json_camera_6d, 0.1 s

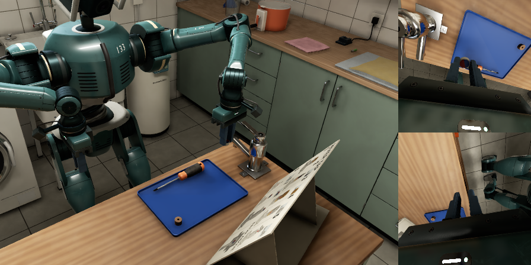R -337 94 987, -4 82 57, -62 -47 63, 18. L 87 22 1100, -6 83 55, -71 36 -61, 22. Base. Camera 821, 5 -82 -57
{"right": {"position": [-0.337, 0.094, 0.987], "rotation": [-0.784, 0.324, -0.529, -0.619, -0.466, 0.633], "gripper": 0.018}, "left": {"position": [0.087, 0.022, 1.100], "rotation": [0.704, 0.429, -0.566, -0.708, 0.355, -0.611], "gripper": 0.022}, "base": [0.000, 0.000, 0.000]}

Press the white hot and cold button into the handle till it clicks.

{"right": {"position": [-0.337, 0.094, 0.987], "rotation": [-0.785, 0.324, -0.529, -0.619, -0.466, 0.632], "gripper": 0.018}, "left": {"position": [0.137, -0.003, 1.115], "rotation": [0.534, 0.497, -0.684, -0.844, 0.262, -0.468], "gripper": 0.000}, "base": [0.000, 0.000, 0.000]}
